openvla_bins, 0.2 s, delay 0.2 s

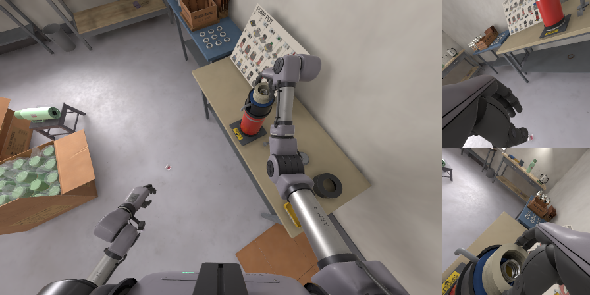R 196 -260 673, 0 34 94, -47 -83 30, 80, tips 15 -1 125, 25 94 126, 5 95 125, -12 43 56, -28 40 51. L -338 238 713, 0 34 94, -17 93 -34, 26, tips 15 -26 124, 22 -67 125, 5 -68 125, -11 -40 66, -27 -38 60. Base. Camera 924, 0 -35 -94

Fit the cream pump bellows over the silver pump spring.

128 129 132 128 128 128 174 128 128 128 128 128 128 128 128 128 128 128 128 128 128 128 128 128 128 128 128 128 70 128 128 128 128 128 128 128 128 128 128 128 128 128 128 128 128 128 128
